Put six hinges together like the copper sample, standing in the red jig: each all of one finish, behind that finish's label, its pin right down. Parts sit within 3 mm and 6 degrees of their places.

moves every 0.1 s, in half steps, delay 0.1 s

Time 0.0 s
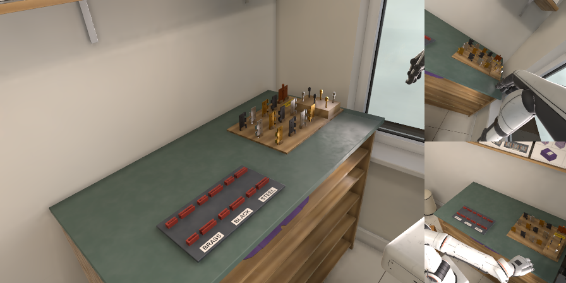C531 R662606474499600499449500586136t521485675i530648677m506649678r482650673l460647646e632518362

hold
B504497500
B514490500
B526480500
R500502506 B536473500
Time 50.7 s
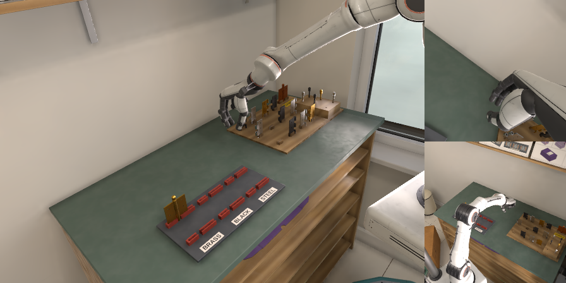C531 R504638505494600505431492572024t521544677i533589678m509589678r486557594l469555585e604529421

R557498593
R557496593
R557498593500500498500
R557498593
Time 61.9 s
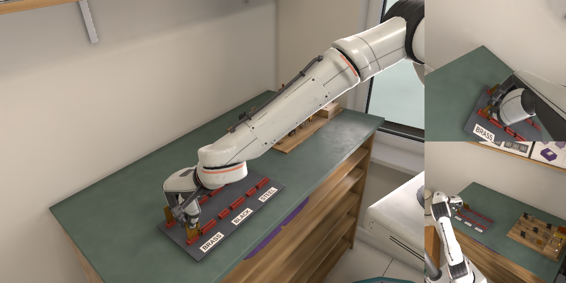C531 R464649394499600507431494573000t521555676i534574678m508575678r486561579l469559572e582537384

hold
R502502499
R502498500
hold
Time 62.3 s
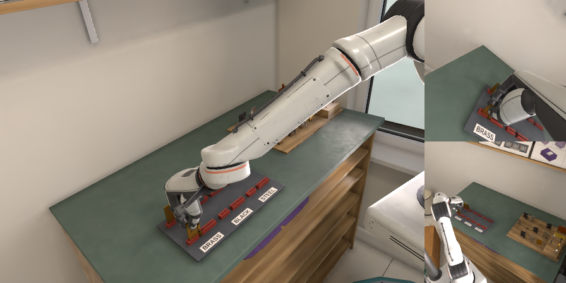C531 R465650394498600506431494573000t521556676i534574678m508575678r486561579l469559572e582537384

hold
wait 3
R502498500500500502500t502510497i499494498m500496498
Rt501500500i500499500m500499500
R502496500t500499500i500501500m500501500
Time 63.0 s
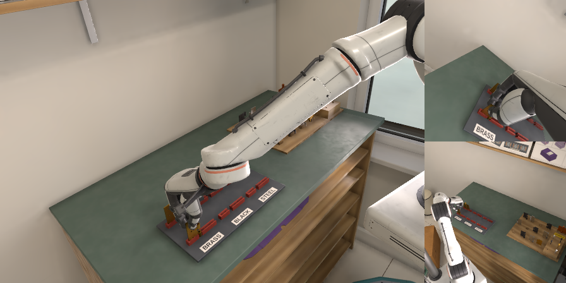C531 R465650394498600506432494573000t521555676i534574678m508575678r486561579l469559572e582537385

Rt500499500i500502500m500502500
Rt500499500i500503500m500503500
R502496499t500498500i500503500m500503500
R502484499t500492500i499510500m500509500r500498505l501498505
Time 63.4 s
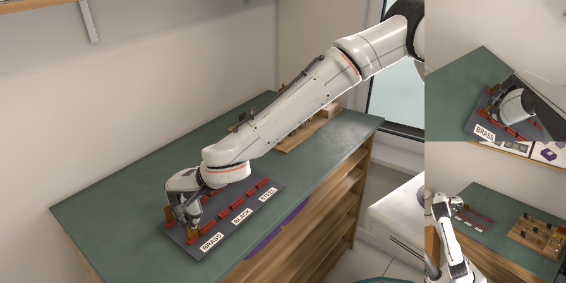C531 R465650394498600506432494573003t521553677i534576678m508577678r486561579l469559572e582537385

R504470501t500491500i500512500m500511500l500498504
R510464511t500494500i500509500r500498510l501497508
R517468521r500499507l500499505
R535482540r500500505l500500505
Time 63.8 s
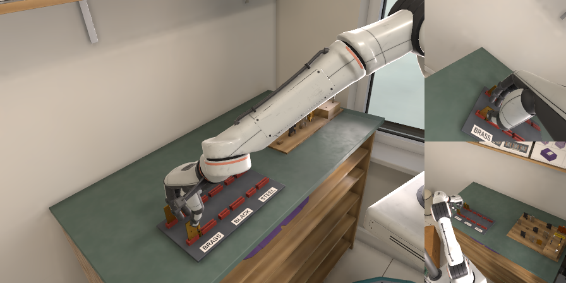C531 R465645395497600506431494573022t521545677i534588678m508588678r486559585l469557577e585535385

R551492558r500500503l500500502
R564496574r500500503l501500502
R570496582l501500502
R573496587r500499502l501500502
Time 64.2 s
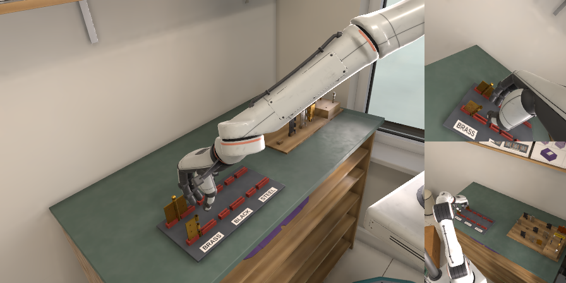C531 R475642407497600506431494573023t521544677i534588678m508589678r486558592l469556582e593529390

R573494587
R572494584l500499501
R572496584
R572496584
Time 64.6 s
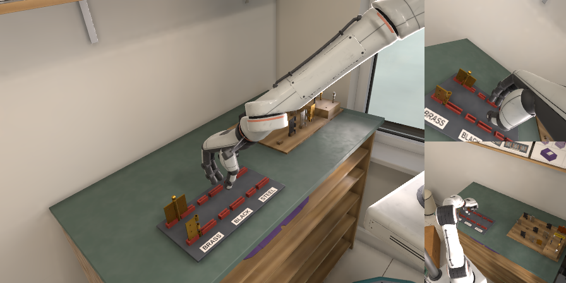C531 R488642424497600505431494572023t521544677i534588678m508589678r486557594l470556584e606523395

R572496584
R572496584502500500500
R573494585
R573494585
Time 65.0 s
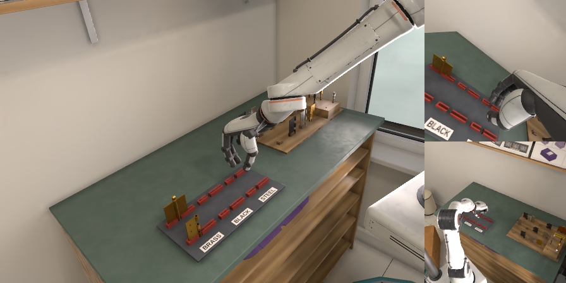C531 R505641445497600505431494572023t521544677i534588678m508589678r486557594l469556584e617521398

R572496584500502500500
R572496584
R572494584
R565494576502500500500
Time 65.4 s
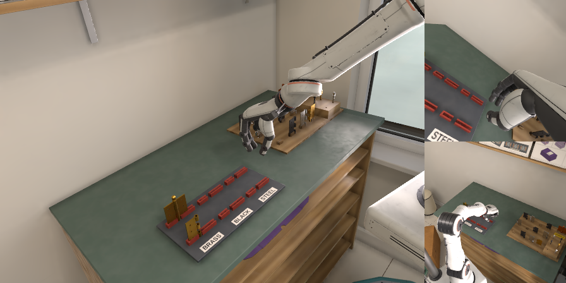C531 R519641462496600505431494572023t521544677i534588678m508589678r486557594l469556584e624519399

R557494568
R555494561
R550494556
R544494553
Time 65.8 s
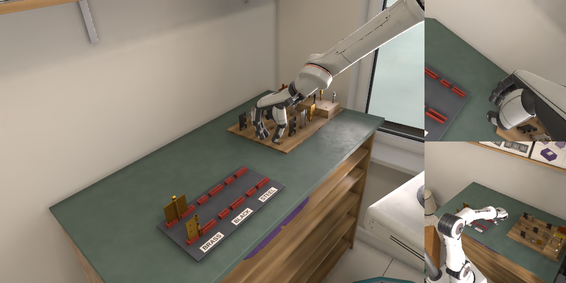C531 R533640479495600505431493572023t521544677i534588678m508589678r486557594l469556584e627519400

R543496550
R547496551
R548496554
R546498553
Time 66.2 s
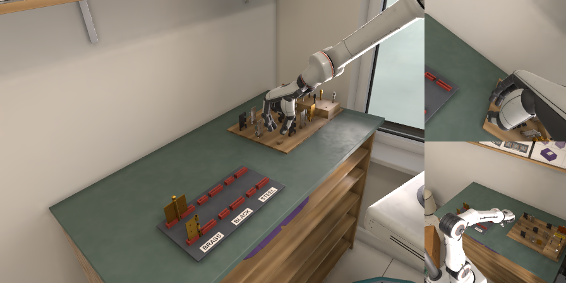C531 R542639490495600505431493572023t521544677i534588678m508589678r486557594l469556584e628519402

R553498559
R564498572
R573498580
R574496583
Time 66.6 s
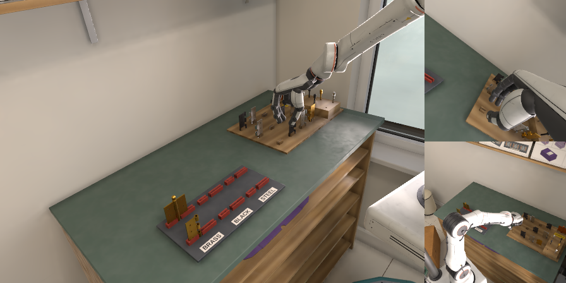C531 R553639504495600504431493572023t521544677i534588678m508589678r486557594l469556584e627520407

R572496582
R572496584502500500500
R573496585
R572496582
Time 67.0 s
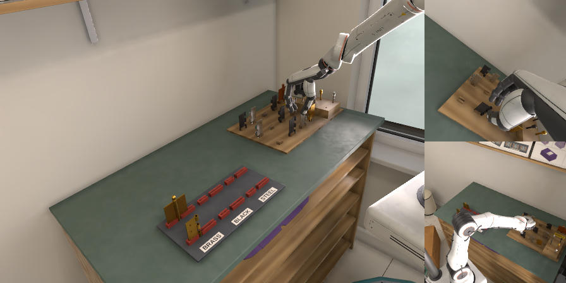C531 R569638524494600504431493572023t521544677i534588678m508589678r486557594l469556584e627522417

R569496577
R566496574
R555498561
R540502545
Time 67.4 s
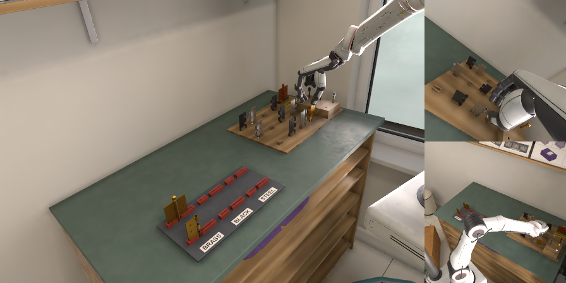C531 R584638542494600504431493572023t521544677i534588678m508589678r486557594l469556584e630526429

R528510530
R516520517
R507522506
R502516500
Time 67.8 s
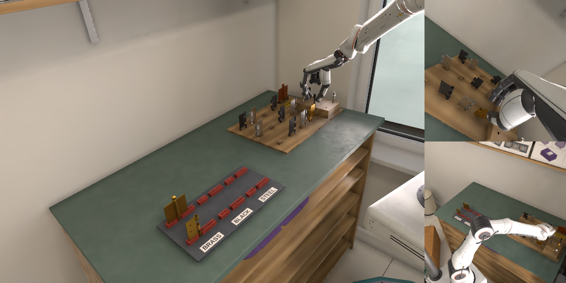C531 R590640550494600504431493572023t521544677i534588678m508589678r486557594l469556584e631530436

R500506498
hold
hold
R500498498
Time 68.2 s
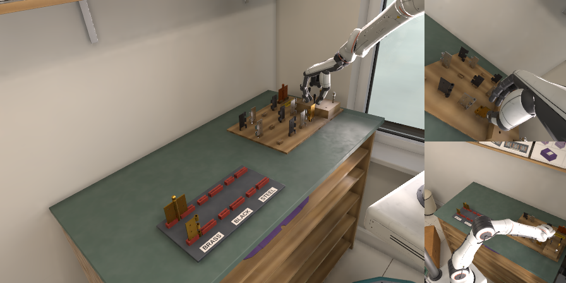C531 R590643550494600505431492572023t521544677i534588678m508589678r486557594l469556584e631530437

hold
hold
hold
R499498496
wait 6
R500508498500500498500t500505500i500494500m501494500
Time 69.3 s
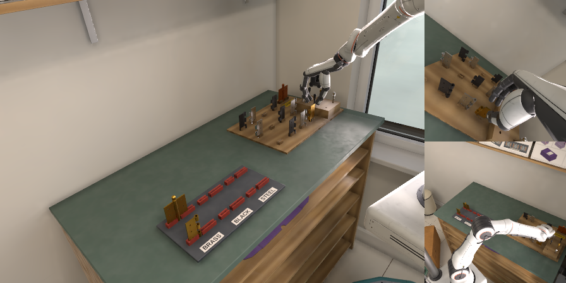C531 R590643550494600505431492572023t521544677i534588678m508589678r486557594l469556584e631530437

R502520499
R500528498t500505500i500493500m500494500
R502526499t500505500i500493499m500494499
R500518498t500504500i500493500m500494500
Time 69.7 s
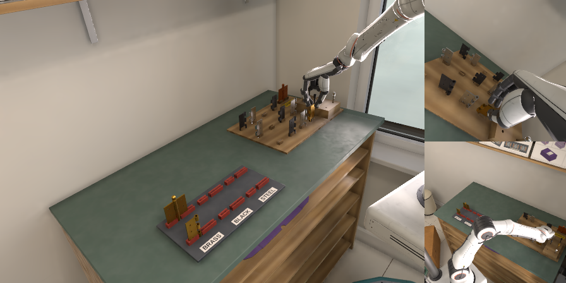C531 R590648550495600505431493572011t521550677i534582679m509583678r486557594l469556584e630531439

R500510498t500505500i500494500m500494500
Rt500505500i500495500m500495500
Rt500505500m500496500
Rt500504498i499497498m500498498l501500500
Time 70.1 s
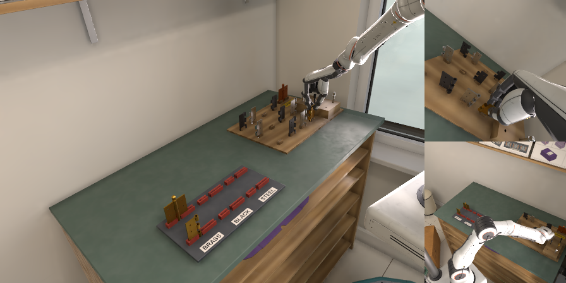C531 R590650550495600505431493572000t521554677i534575679m509576679r486557594l469556584e630532440

Rt501512495i498493497m499495496r500501497l501500497
R500500498t502519493i497490496m499492495r500500496l501501496
Rt502519493m499491496r500500496
Rr500500496l501501496
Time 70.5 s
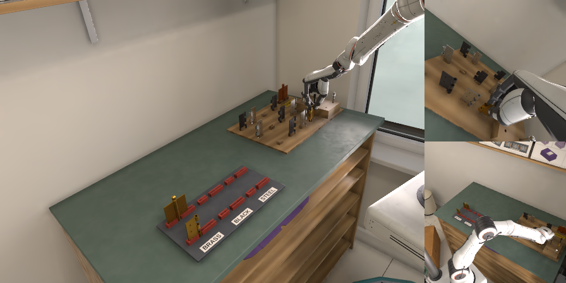C531 R590650550495600505431493572000t521556676i534574678m509575677r486557590l470556581e630532440

Ri497490496r500500496
R502496499r500501496l501501497
R500484498r500501496l500501497
R500466498
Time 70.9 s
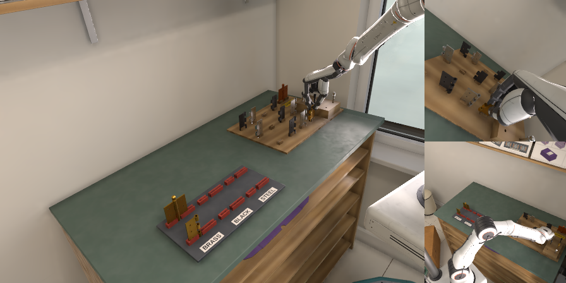C531 R590650550495600505431493572000t521556676i533574678m509575677r486558586l470557577e630532440

R500438498r499501496l500501497
R501416496
R499412496500500498500r500501497l500501497
R496422491r500502498
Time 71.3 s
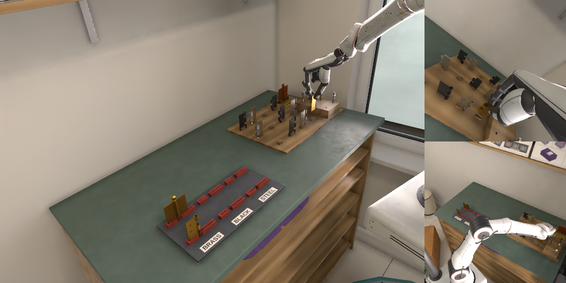C531 R590638550495600506431492572000t521556676i533574678m509575677r486559582l470559574e631529435

R486442480
R475462467
R457484448r499501499
R445498432500500500500
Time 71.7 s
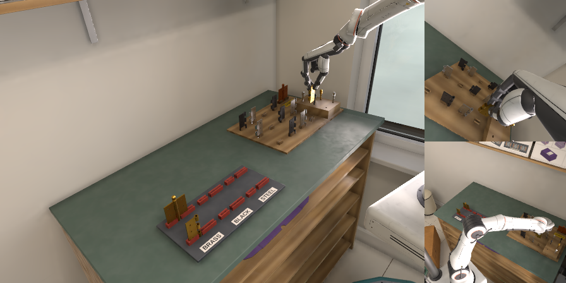C531 R586625545496600506431493572000t521556676i533574678m509575677r486560580l469559572e631525427

R440506421
R435506415
R434504417
R434506417
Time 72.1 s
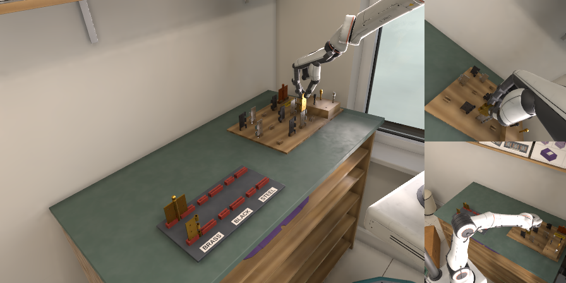C531 R574626529496600506431493572000t521556676i533574678m509575677r485561580l469559572e629521415

R434506417
R435506415
R435506415
R434506417
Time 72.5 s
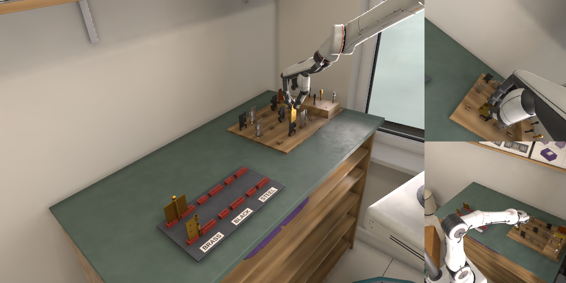C531 R558628509496600507431493572000t521556676i533574678m509575677r485561580l469559572e630519404

R434506419
R436504420
R438506420
R437504422
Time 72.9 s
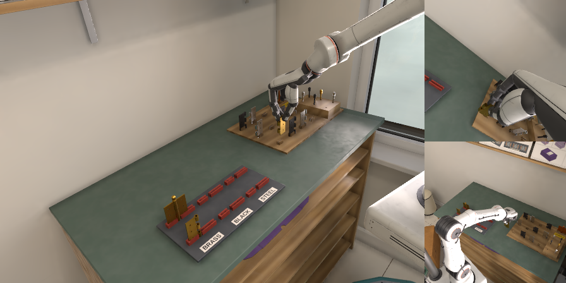C531 R544630491497600507431493572000t521556676i533574678m509575677r485561580l469559572e632519398

R439506423
R439506425
R437508422
R436508418
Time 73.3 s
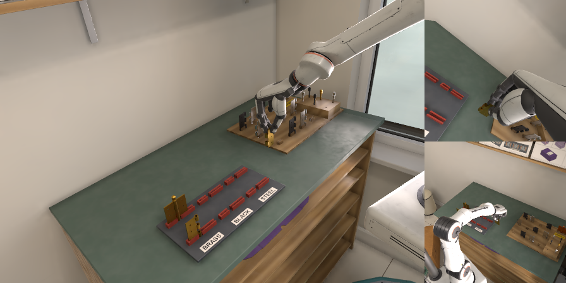C531 R530631474497600507431493572000t521556676i533574678m509575677r485561580l469559572e632519396

R435508415
R435508415
R434508417
R436506418
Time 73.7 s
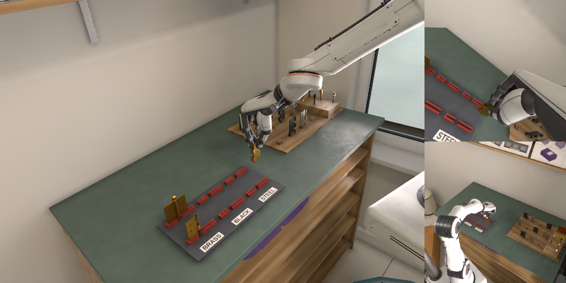C531 R516633455497600507431493572000t521556676i533574678m509575677r485561580l469559572e628519396

R435508415
R434508417
R434506417
R436506418
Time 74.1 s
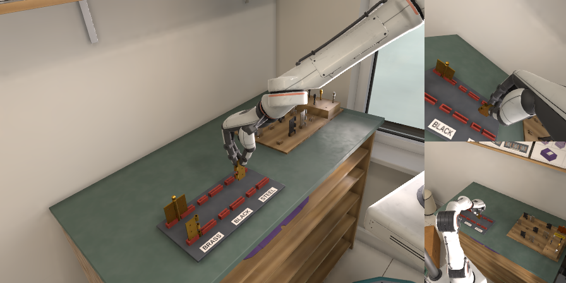C531 R501635437497600507431493572000t521556676i533574678m509575677r485561580l469559572e619520397

R438506420
R436506420
R439506423
R444506428
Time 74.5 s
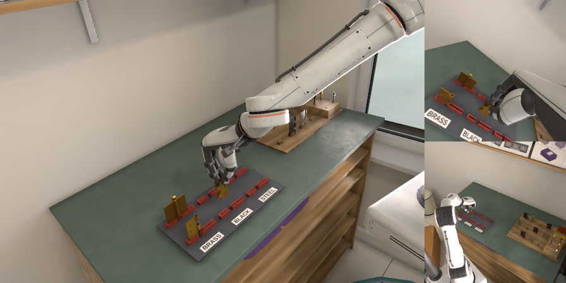C531 R487637418497600507431493572000t521556676i533574678m509575677r485561580l469559572e607523394

R454506439
R466508454
R478514472
R489522485
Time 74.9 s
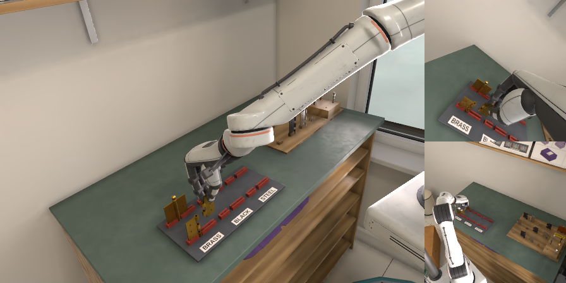C531 R477639406497600507431493572000t521556676i533574678m509575677r485561580l469559572e597527390

R498522493
R500516498
R502506500
hold
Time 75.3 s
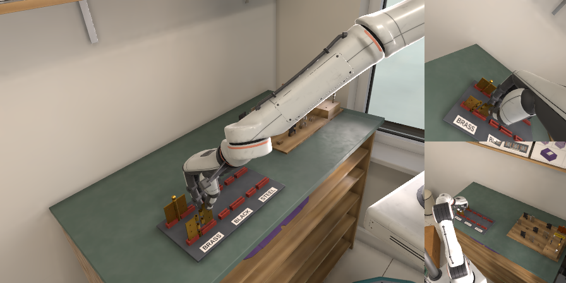C531 R476644405497600507431493572000t521556676i533574678m509575677r485561580l469559572e594529389

hold
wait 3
R503498503
hold
hold
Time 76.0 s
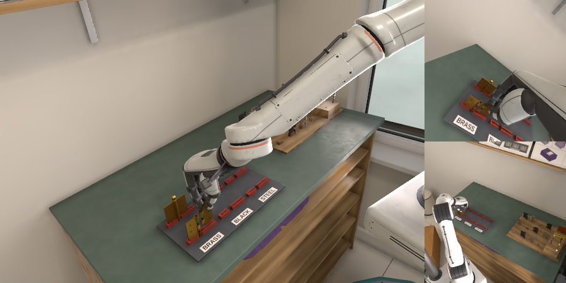C531 R476644405497600507431493572000t521556676i533574678m509575677r485561580l469559572e594529389

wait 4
R502500500
R500504500498502501500
R500508502498504501500
R500510502498504501500
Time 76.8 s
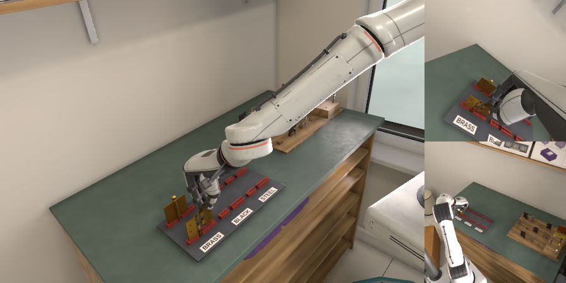C531 R476645405496600506432493573000t521556676i533574678m509575677r485561580l469559572e593529389

R502510500
R502508499
R502508499m499493497
R502508500
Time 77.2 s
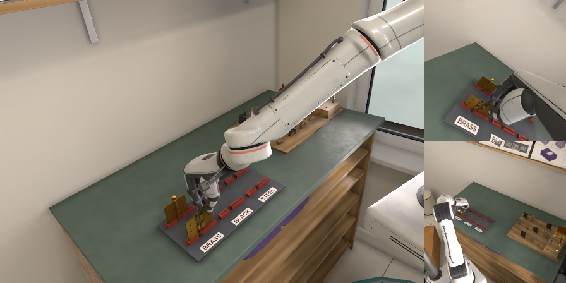C531 R476647405496600505433494574000t521556676i533574678m509575677r485561580l469559572e592530389

R502510500
R504508501
R504508501
R502504500
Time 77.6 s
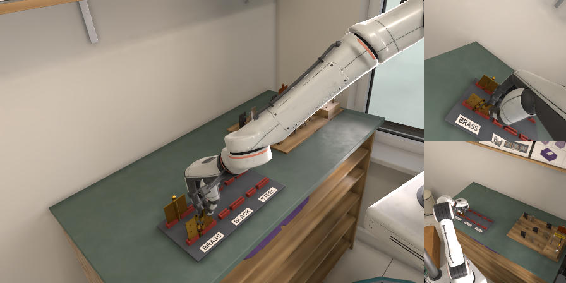C531 R476650405496600505433494574000t521556676i533574678m508575678r485561580l469559572e591530389

R502498500
hold
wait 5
R500498498
R499498496
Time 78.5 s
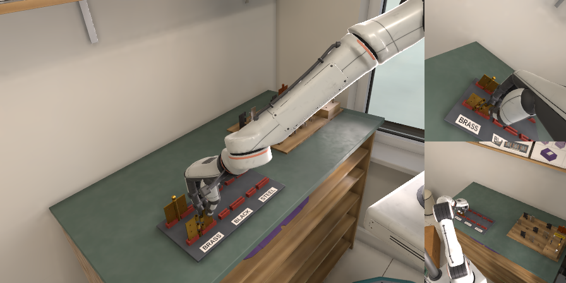C531 R476650405496600505433494574000t521556676i533574678m508575678r485561580l469559572e591531389

R497498495
R495498495
R494498492
R494498492
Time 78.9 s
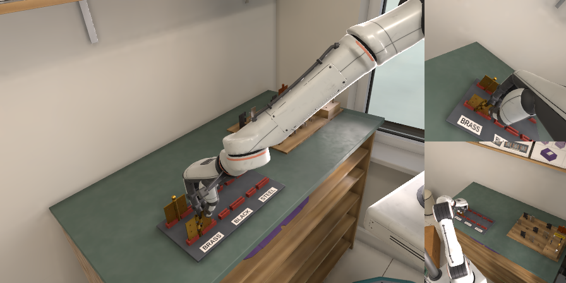C531 R475650404496600505433494574000t521556676i533574678m508575678r485561580l469559572e590531389

R494498492
R494498492
hold
hold
